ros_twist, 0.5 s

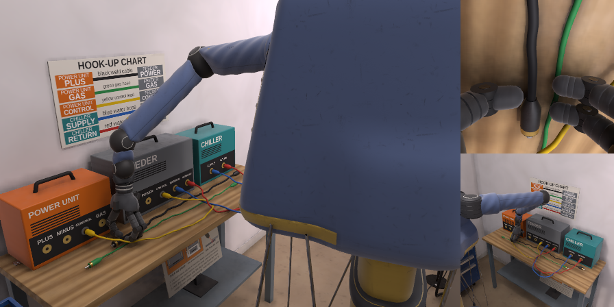R 727 -152 9, -3 16 -99, -100 7 4, 27, tips 0 -26 159, 15 24 160, -15 24 160. Base. Camera -77 784 719, 36 -88 -31, -93 -38 -1

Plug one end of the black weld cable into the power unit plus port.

twist: {linear: {x: 0.011, y: 0.047, z: 0.001}, angular: {x: 0.00, y: 0.00, z: 0.00}}
gripper: {position: 0.028}
thumb: {thumb_x: 0.000, thumb_y: 0.000, thumb_z: 0.000}
index: {index_x: 0.000, index_y: 0.000, index_z: 0.000}
middle: {middle_x: 0.000, middle_y: 0.000, middle_z: 0.000}
cmd_vel: {linear: {x: 0.000, y: 0.000}, angular: {z: 0.000}}
